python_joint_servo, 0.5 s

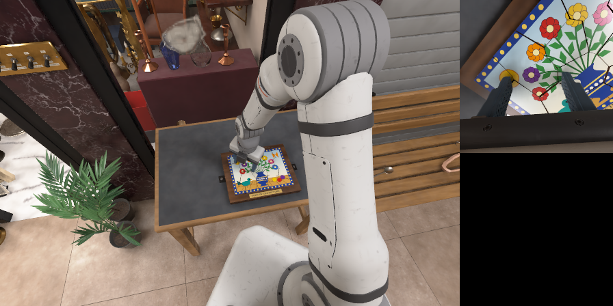R joints -45 35 122 0 23 49, 376 310 46, 0 0 -100, -7 -100 0, 64. Torso joints 500. Base. Head 26 57. Camera -13 182 739, 49 24 -84, 44 -90 0
arm.servo_j([-0.778, 0.616, 2.124, -0.006, 0.399, 0.853])
arm.gripper.move(0.064)
torso.move(0.500)
base.move(0.000, 0.000, 0.000)
head.move(0.460, 0.988)

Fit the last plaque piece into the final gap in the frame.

arm.servo_j([-0.859, 0.326, 2.133, -0.006, 0.675, 0.933])
arm.gripper.move(0.110)
head.move(0.457, 0.988)
